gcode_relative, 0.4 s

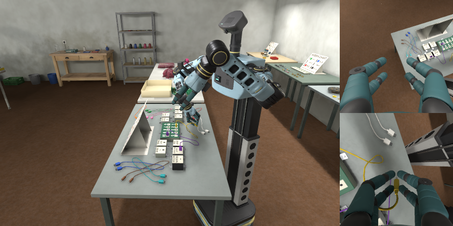R 209 -160 175, -43 9 -90, -62 69 37, 3, tips 19 -10 131, 19 9 131, -19 12 132, -19 -12 132. L 575 362 594, 39 -40 -83, -71 -70 0, 40, tips 19 28 131, 19 -28 131, -19 -28 131, -19 28 131. Base. Camera 886 1018 888, -34 -84 -43, -92 38 -2

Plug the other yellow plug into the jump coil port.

T1 G91 G1 X51.4 Y9.4 Z-3.8 A10.2 B-20.4 C4.1 S2.4
T1 M100 (middle) 0.0 -2.2 -0.8
T1 M100 (ring) 0.0 2.1 -1.1
